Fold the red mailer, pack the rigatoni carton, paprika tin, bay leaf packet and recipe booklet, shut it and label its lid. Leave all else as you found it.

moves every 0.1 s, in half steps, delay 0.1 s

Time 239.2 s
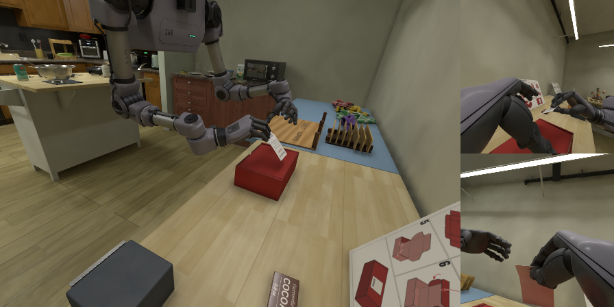C526 R535561419591532525538411475000t515540623i521551625m505552624r489548620l472549610e411551444 L549557449444551435459551576096t515512623i526395625m505394626r484394622l461399604e497549539

hold
hold
hold
hold
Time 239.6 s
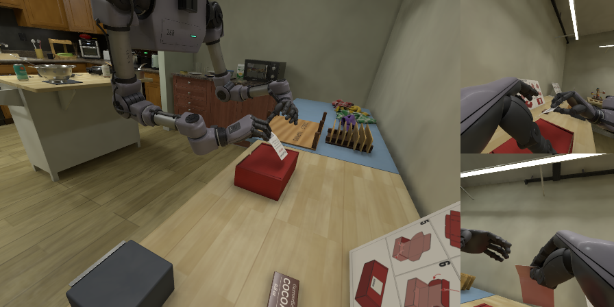C526 R535561418591532525538411475000t515540623i521551625m505552624r489548620l472549610e411551444 L549557449444551435458551576096t515512623i526395625m505394626r484394622l461399604e497549539

hold
hold
R506524502506500498500 L474524474510492505500
R510548507510500497500 L450546448519484509500
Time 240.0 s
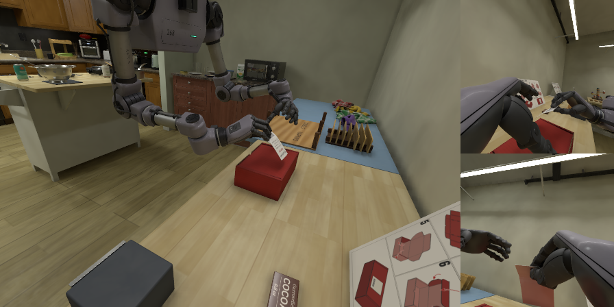C526 R535561419591532525538411475000t515540623i521551625m505552624r489548620l472549610e411551444 L549557449444551435458550576096t515512623i526395625m505394626r484394622l461399604e497549539

R502558506508502497500m500495497 L439560433519484509500
R494550506506502498500 L449560436514490505500
R493542510 L464560443
R489536509 L472558446502498500500
